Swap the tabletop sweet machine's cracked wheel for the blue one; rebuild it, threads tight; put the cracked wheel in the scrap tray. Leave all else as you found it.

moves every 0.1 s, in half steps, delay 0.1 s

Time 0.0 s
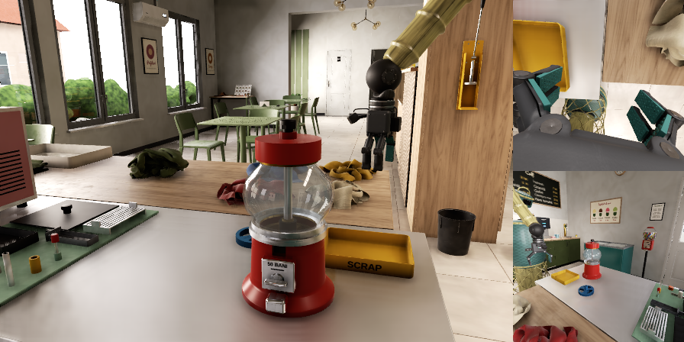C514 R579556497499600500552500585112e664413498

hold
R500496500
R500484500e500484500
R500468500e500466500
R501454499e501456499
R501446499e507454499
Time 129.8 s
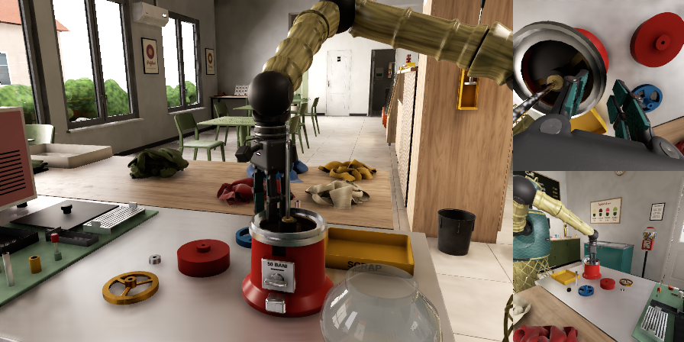C514 R505564434500600500457500590044e556455530

R501500499
hold
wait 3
R501498499500500500468
hold
hold
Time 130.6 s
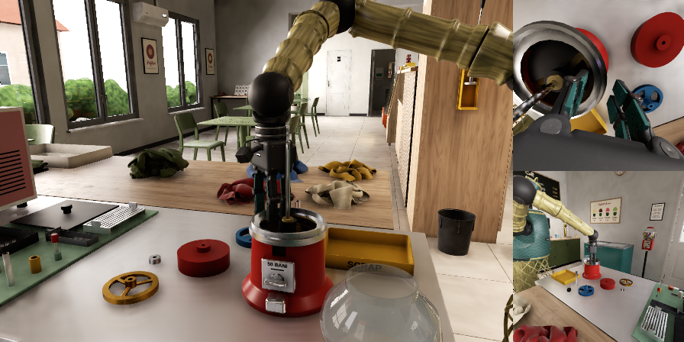C514 R505564434500600500457500590041e556455530

R500500500
hold
hold
R500494500
R500480500
R500456500e511486509
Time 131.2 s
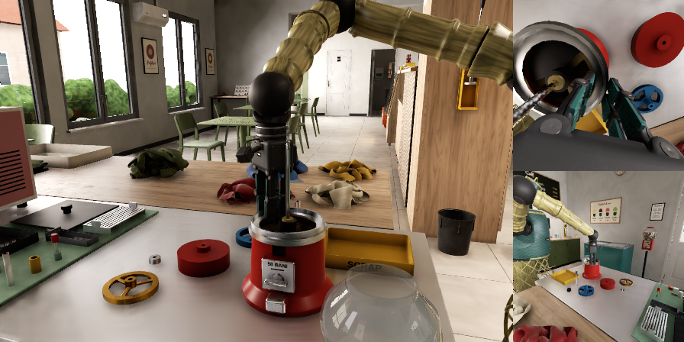C514 R505564434500600501457499590024e556454530

R501428499e518476513
R500408497500498500500e521466513
R501396499500496500500e525460512
R500390497500494500500e527458511
R501390499500492500500e525462509
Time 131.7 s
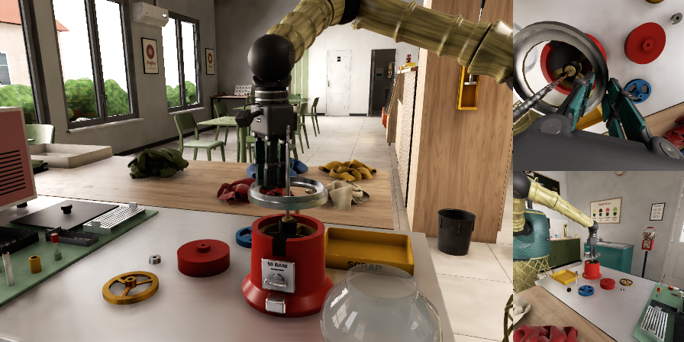C514 R505545434499600500456499590024e561447533

R496392504500490497500e522466509
R488396511500488497500e522470509
R474404528500488500500e522478515
R459420547500488500500e519490520
R446444562500486500500e513502523
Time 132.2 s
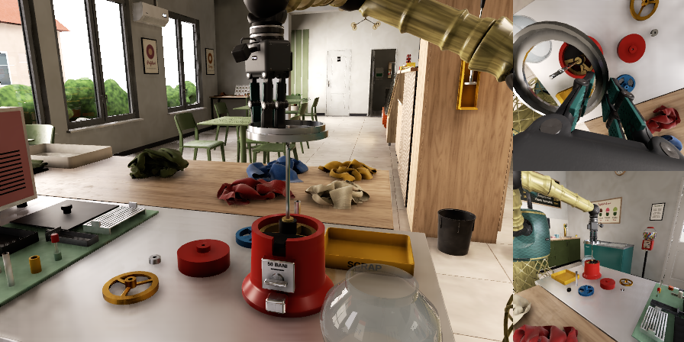C514 R503516437499600500447499585024e567438536

R436470572500486500500e508514523
R430492577500486500500e504522521
R430506580501486501500e499526520
R431514579501486501500e497528517
R433520577501486501500e494528514
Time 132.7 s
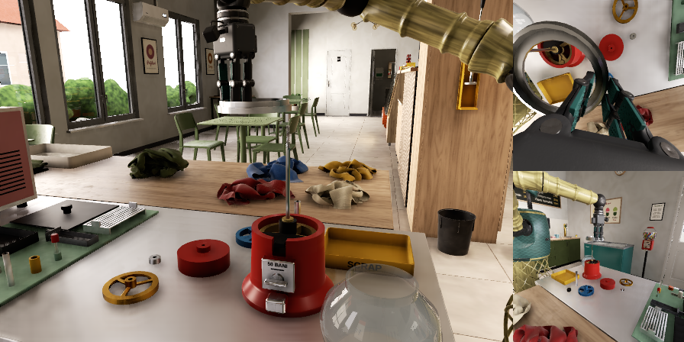C514 R486509456500600500436500577024e569443542

R433528577501486501500e491530511
R433534574500486500500e490530507
R434540573500486500500e487534504
R437546570500488503500e486536502
R439556569500488503500e483536500
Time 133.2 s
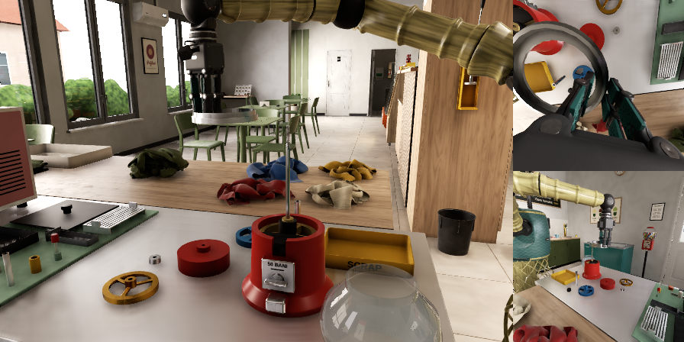C514 R467517477501600500427501568024e566451545

R443562565501486501500e482536495
R447570558501486501500e480540494
R453578552501486501500e480546494
R458584548501486501500e479548492
R462590541500486503500e478550491
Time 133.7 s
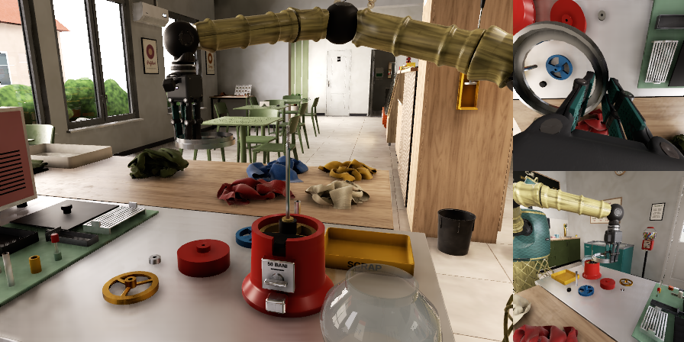C514 R452535495500600500419500558024e561462543

R468596533500486503500e479548489
R474600528501486501500e481552488
R478600523500488500500e479556487
R483604516499490501500
R487608512500492503500
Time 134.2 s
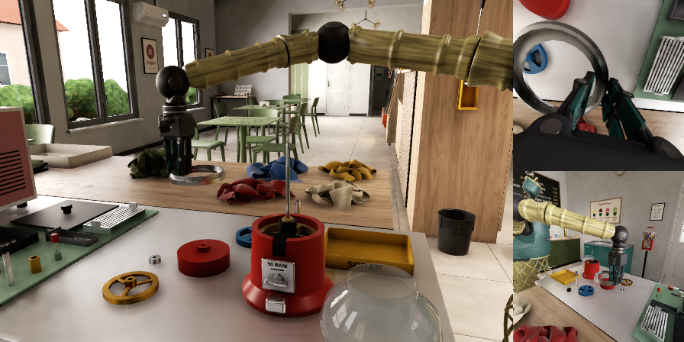C514 R444560505500600500412500547024e555476540

R491608508501492501500
R494600503e484556483
R499590499e489554488
R501574499
R501552499
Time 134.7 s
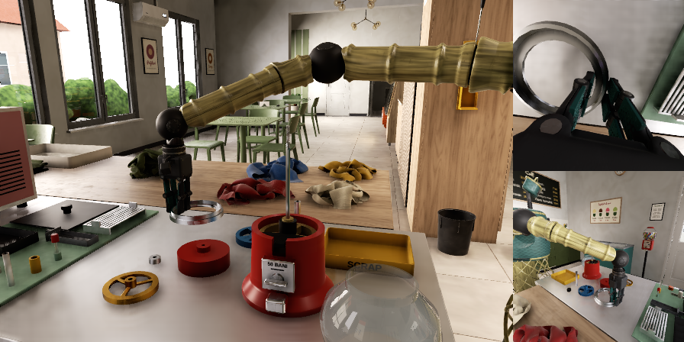C514 R441588507500600501409500542024e551490535

R502530496
R503518494
R500508497
hold
hold
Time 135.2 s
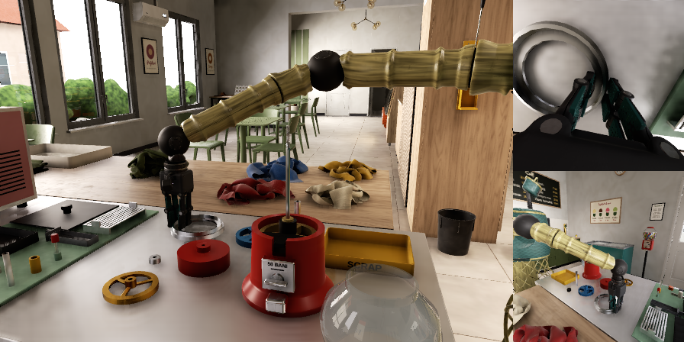C514 R441597507499600501409499542024e550494534

hold
R501504499
R501508499
R501498499
hold
hold
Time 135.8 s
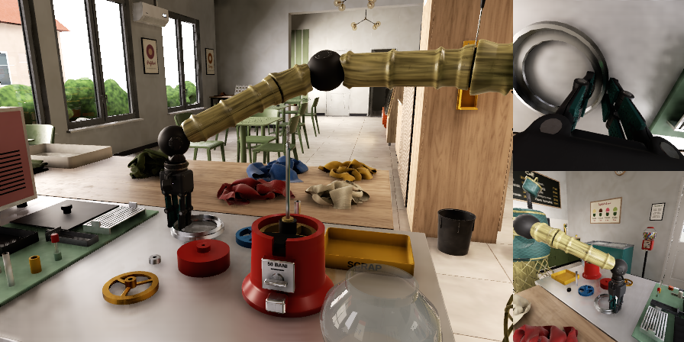C514 R441597507499600501409499542024e550494534

hold
hold
hold
R501498499500500500520
hold
hold
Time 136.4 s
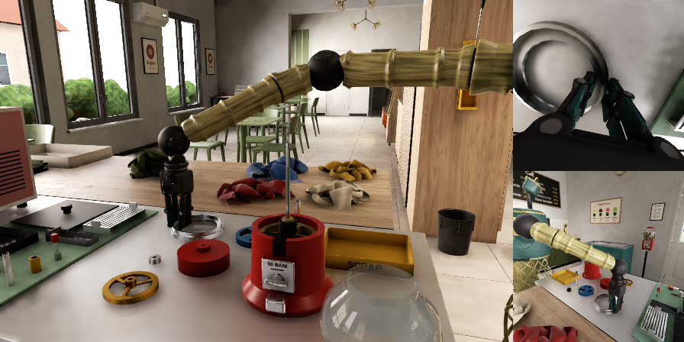C514 R441597507499600501409499542032e550494534

R501496499
R501486499
R501470499
R504448496500498500500
R509430489497498500500
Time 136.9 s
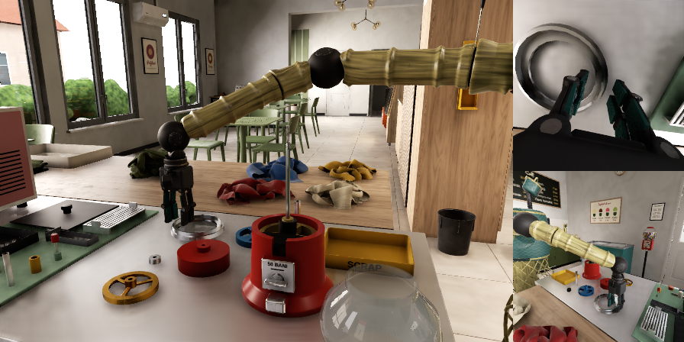C514 R441593507499600501409499542044e550492534

R526420472494496503500e524454537
R547422456490492504500e538454555
R558432442483486505500e545464562
R564442434479482506500e548480565
R570452428474480508500e550486565
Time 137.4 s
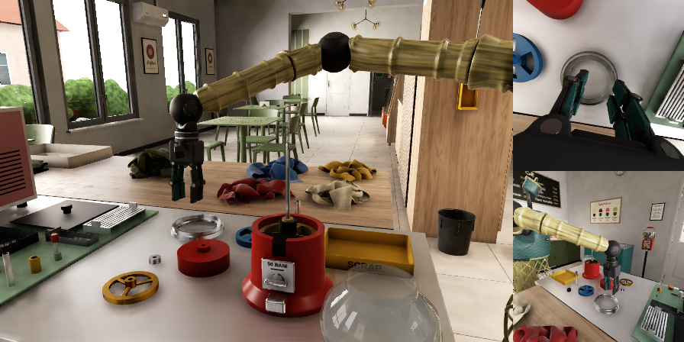C514 R452574497495599491406499535044e558481546

R571456427471480508500e549494561
R571460427472480505500e545504554
R573462426470478503500e538514546
R573466423470478503500
R576468423470480503500
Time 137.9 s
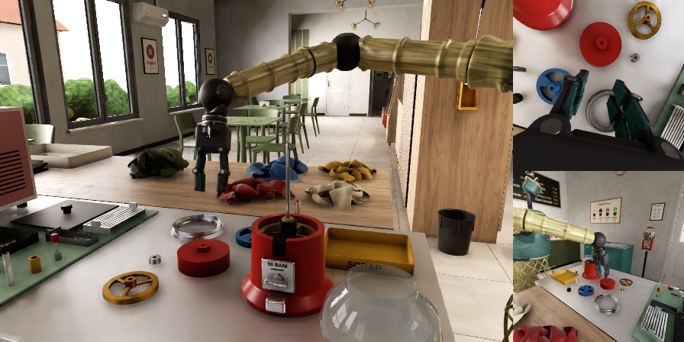C514 R471562477493594466401499517044e571480561

R576470423470480501500
R577470422470478501500
R576474423469478499500e516530520
R577474422470478498500e512532516
R576476423473480498500
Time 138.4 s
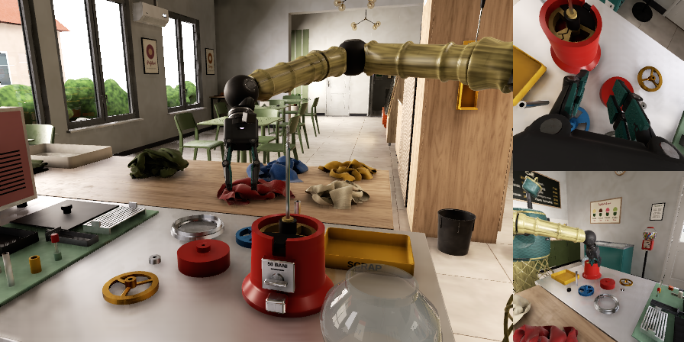C514 R491554457501582442400499498044e578483569

R574476422475482496500
R567480428480488497500
R558486437489492497500
R540496452
R522504465497498500500
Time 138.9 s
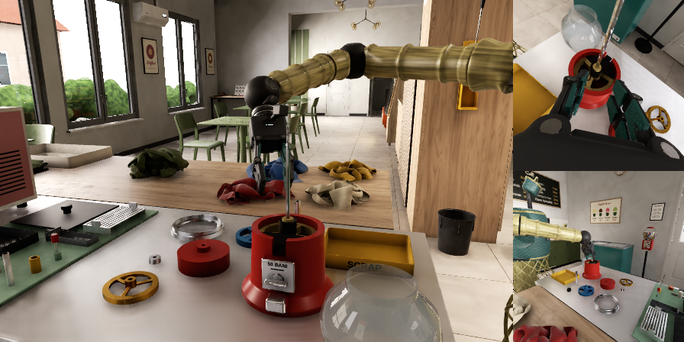C514 R508549438510572431401500486044e578486570

R509506478
R505506487
hold
R500502497
hold
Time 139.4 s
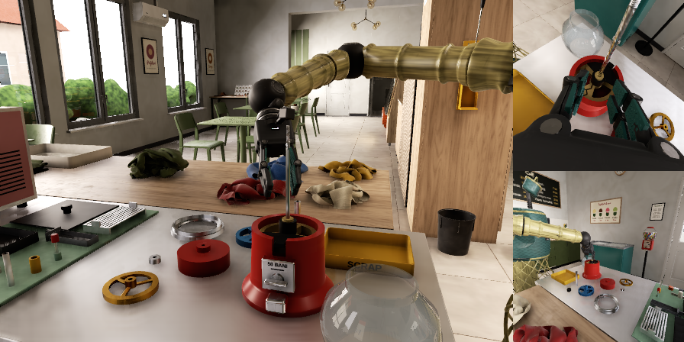C514 R510551434510571430401499486044e576486568

R501500499
R501498499500500500508
hold
hold
R500500500
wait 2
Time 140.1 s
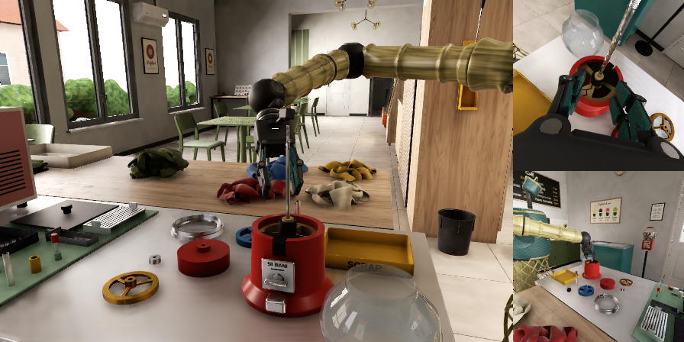C514 R510551434510571430401499486052e576486568

hold
R502504490
R502512482e490512493
R505524468e482512484
R507534458
R507534452
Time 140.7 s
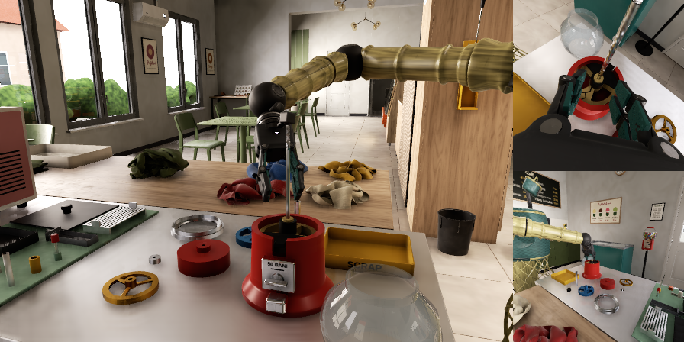C514 R511554431510571430401500486052e574488566

R506530456
R507522466
R505516479
R503510486
R500506492
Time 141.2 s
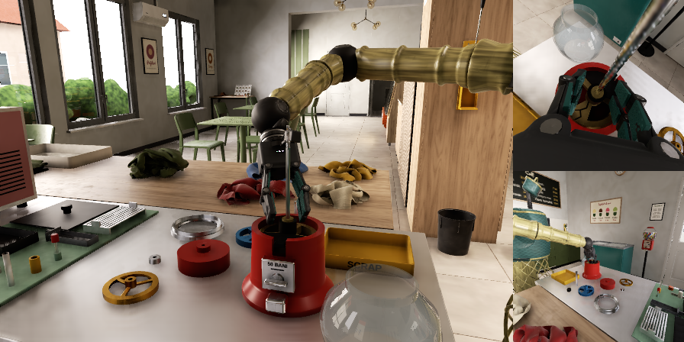C514 R512561421510571430401500485052e568488559

hold
R501500499
hold
hold
hold
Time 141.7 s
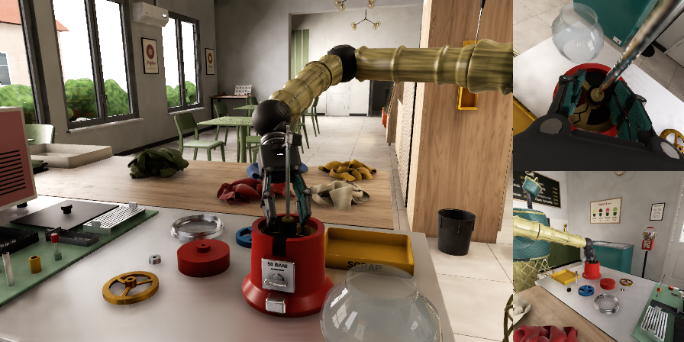C514 R512562420510571430401499486052e567489559

hold
hold
R501498499500500500469
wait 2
R500500500
hold
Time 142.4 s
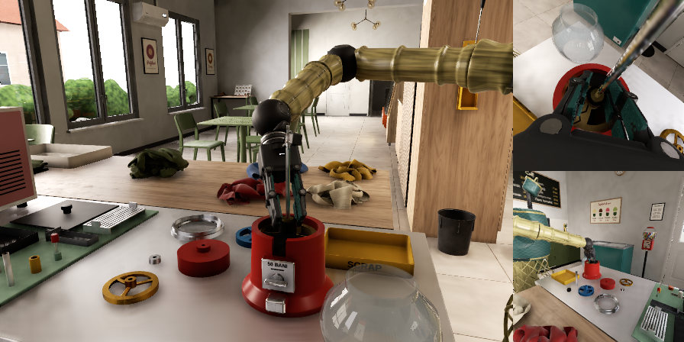C514 R512562420510571430401499486032e567488559

hold
R500494497
R500482497
R501460499
R503436500e508478506
R501420499e510476507
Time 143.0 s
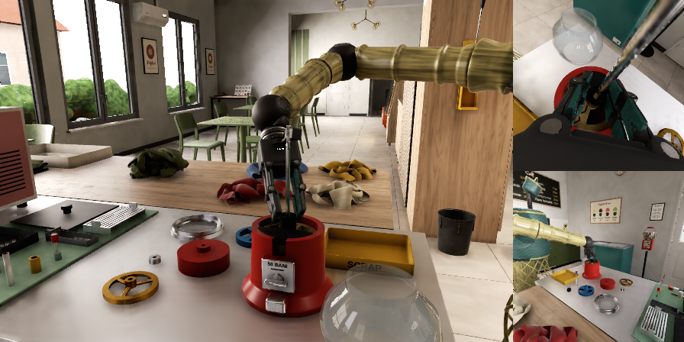C514 R512558420510571430401499486032e568487559

R501416499e511474509
R500416497
R500416497
R500414497
R501414499
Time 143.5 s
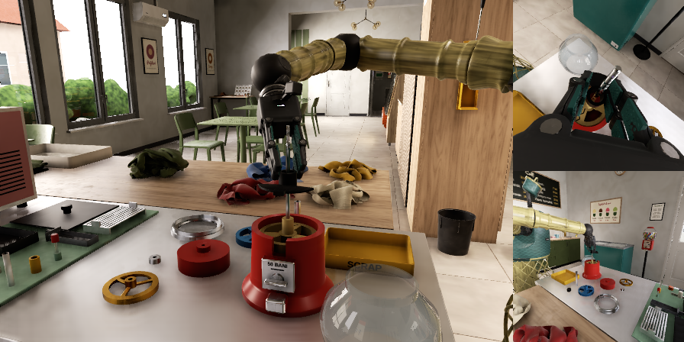C514 R512535420510571430401499486032e570479561

R501414499e507474502
R501414499e506476500
R500416497e504472496
R496418496e502472493
R482426487
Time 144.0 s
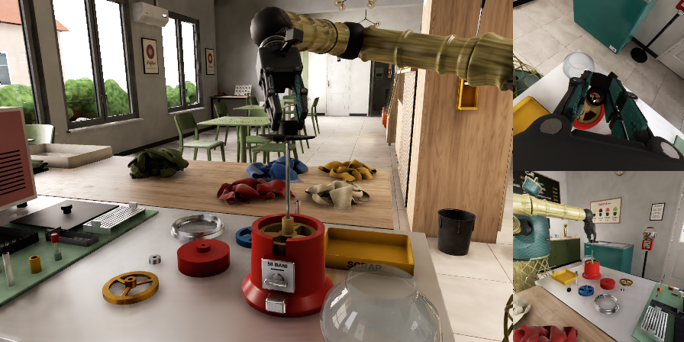C514 R512512420510571430401499486032e572470561

R458442476
R434468466
R416488455
R409508451e444502426
R409526451e445514428
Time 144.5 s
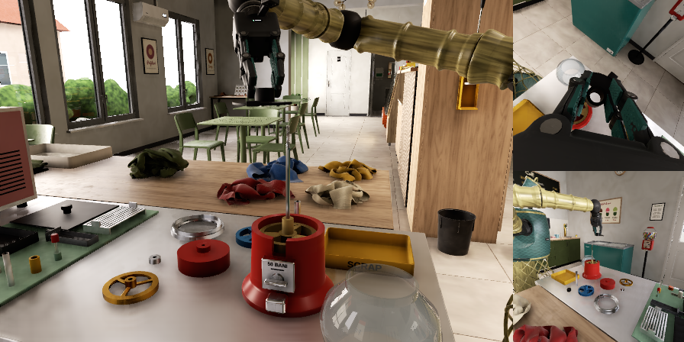C514 R499499413511571430401500485032e565464549

R416546455e450522432
R425564461e456532442
R436580467
R446590472
R455596476
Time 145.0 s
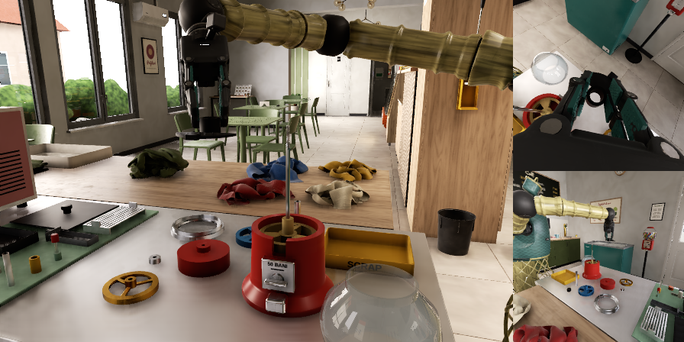C514 R478513402511571430401500485032e552471532

R464600482e477552470
R471604486e481558477
R475606488
R480606491
R486608491
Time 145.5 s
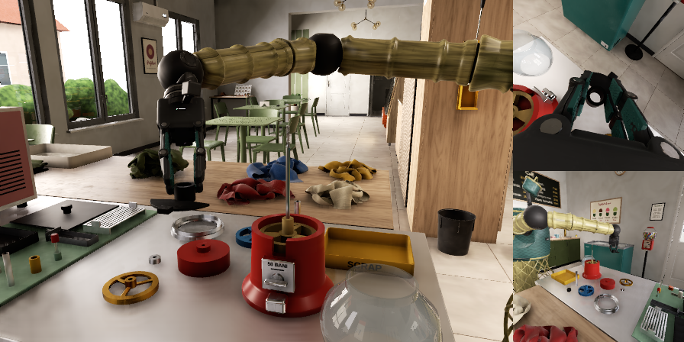C514 R468540397510571430401500485032e545484522

R487606493
R490608495e491560484
R494608497e496566487
R497608497
R496598498
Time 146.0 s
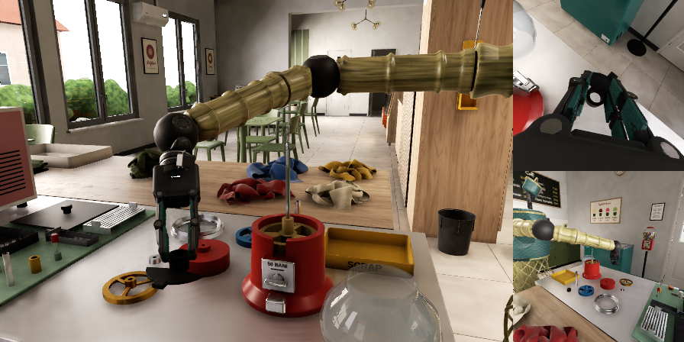C514 R465569395510571430401500485032e543500517

R499590499
R500572500
R501550499
R500532500
R501518499
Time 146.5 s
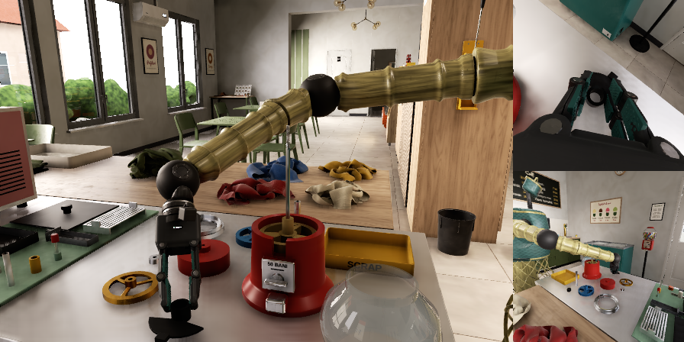C514 R464591395510571430401500485032e542511513

R501508499
hold
R500502500
Re503508503
hold
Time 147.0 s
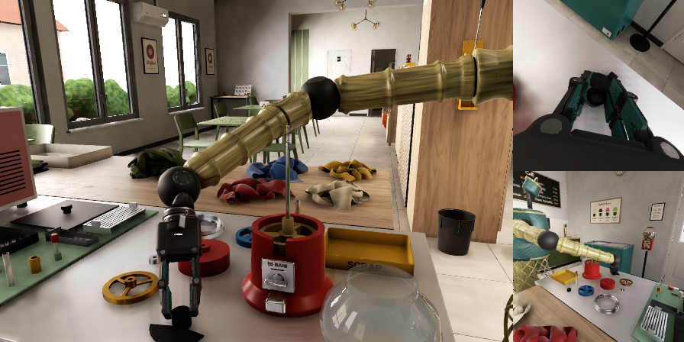C514 R464593395510571430401500486032e542513512

hold
hold
R500500500
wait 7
R501500499500500500519
R501502499
hold
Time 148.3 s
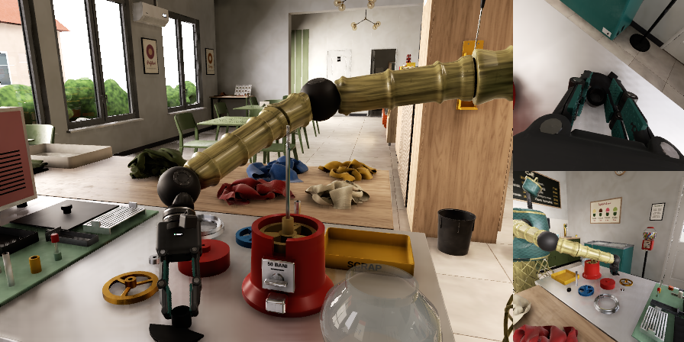C514 R464593395510571430401500486037e542514512

R500498500
R498490510
R497482523
R494466544
R494454558
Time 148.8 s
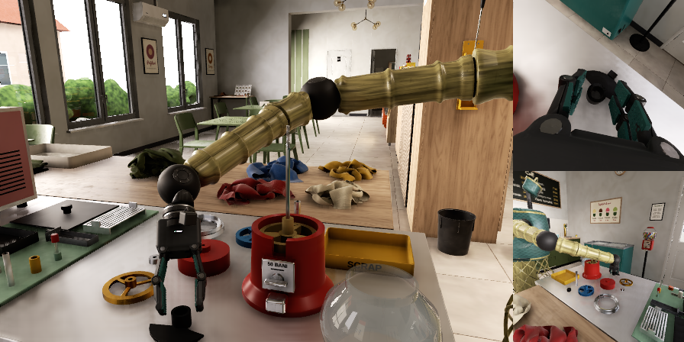C514 R464592397510571430401499486052e543513514

R493452559
R494456549
R496450531e509480527
R498434516
R504424510
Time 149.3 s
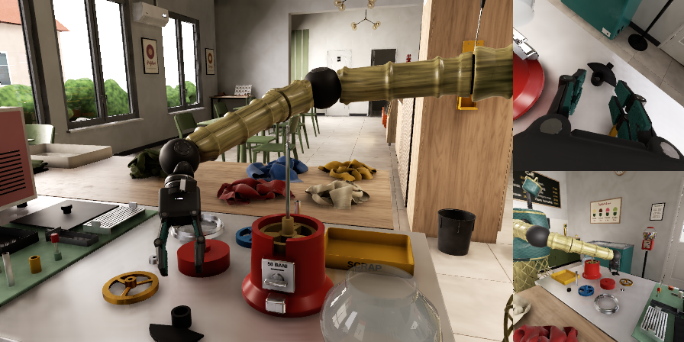C514 R462579411510571430401499486052e546506524

R512416510
R538426519
R561436533e535464569
R578450542e544474579
R586462548
